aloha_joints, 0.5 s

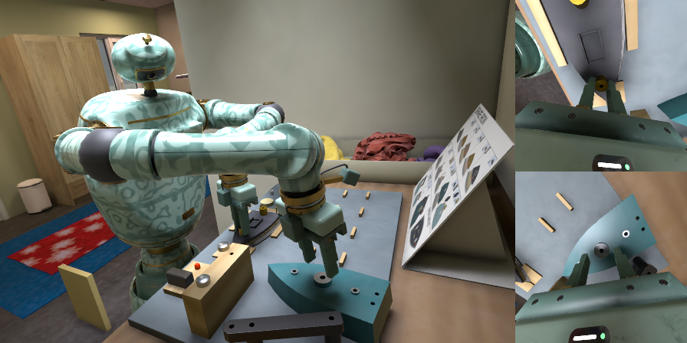R joints 110 28 -104 54 -100 92 -64, 680 -240 905, 8 15 -99, 87 -50 0, 44. L joints 101 -6 -93 84 121 -105 7, 437 -107 863, 0 0 -100, 90 -44 0, 21. Torso joints 225. Base. Camera 824 -658 1226, -48 82 -31, 88 46 -13
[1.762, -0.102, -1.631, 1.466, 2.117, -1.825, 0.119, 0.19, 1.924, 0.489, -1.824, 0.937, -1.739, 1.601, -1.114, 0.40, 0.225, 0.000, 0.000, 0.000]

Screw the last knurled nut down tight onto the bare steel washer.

[1.611, -0.105, -1.472, 1.459, 2.065, -2.054, -0.973, 0.12, 1.922, 0.486, -1.824, 0.930, -1.738, 1.602, -1.117, 0.40, 0.225, 0.000, 0.000, 0.000]
